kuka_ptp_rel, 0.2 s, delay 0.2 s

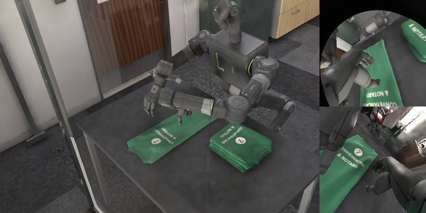R joints 67 22 -44 112 38 -103 41, 530 -74 93, 0 0 -100, 97 25 0, 58, tips 15 11 124, 21 83 125, 4 83 125, -13 84 121, -28 85 109. L joints 97 21 -80 74 122 -108 -100, 471 78 100, -1 0 -100, 95 33 -1, 58, tips 15 -10 125, 21 -83 125, 4 -83 125, -13 -84 122, -28 -86 109. Torso joints 175. Base. Camera 1212 1067 1152, -41 -67 -62, -81 58 -9

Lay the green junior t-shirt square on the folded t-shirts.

R: PTP_REL {A1 -0.97, A2 -1.88, A3 -2.15, A4 0.34, A5 -3.26, A6 -1.36, A7 3.74}
L: PTP_REL {A1 1.32, A2 -0.96, A3 -4.97, A4 -2.58, A5 0.49, A6 0.63, A7 -6.95}
